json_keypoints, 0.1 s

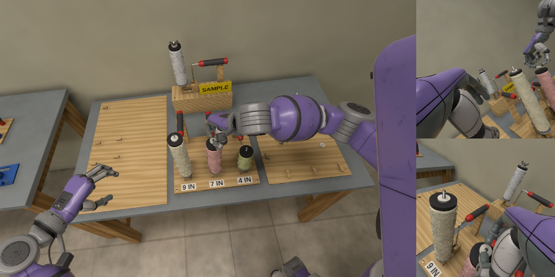R 539 14 277, 1 26 -96, 100 -9 -2, 7, tips 18 30 108, 18 61 108, 7 44 65, -10 42 58. L 550 335 312, 27 -53 -81, -58 58 -57, 51, tips 15 -14 124, 24 -80 125, 6 -79 125, -10 -40 66. Base. Camera 212 189 861, 49 -24 -84, -51 -86 -6
{"right": {"points": [538.3, -17.3, 392.6, 525.8, 15.7, 277.1, 553.1, 13.1, 276.7], "thumb": [18.0, 30.0, 107.5], "index": [18.2, 60.6, 108.5], "middle": [6.6, 44.2, 65.1], "ring": [-10.5, 42.1, 57.8]}, "left": {"points": [517.4, 397.7, 408.7, 529.6, 355.0, 291.7, 570.3, 314.0, 332.3], "thumb": [15.1, -13.8, 124.3], "index": [23.8, -79.5, 125.2], "middle": [6.0, -79.4, 125.3], "ring": [-10.0, -40.3, 66.0]}, "base": [0.0, 0.0, 0.000]}

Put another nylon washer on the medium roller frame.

{"right": {"points": [538.2, -17.3, 386.6, 529.5, 15.3, 271.1, 549.4, 13.4, 270.7], "thumb": [17.5, 32.8, 105.4], "index": [19.1, 55.2, 105.9], "middle": [6.6, 44.3, 65.1], "ring": [-10.4, 41.3, 58.3]}, "left": {"points": [517.3, 397.6, 408.9, 529.5, 355.0, 292.0, 570.2, 313.9, 332.5], "thumb": [15.1, -13.9, 124.3], "ring": [-10.0, -40.3, 66.1]}, "base": [0.2, 0.1, 0.000]}
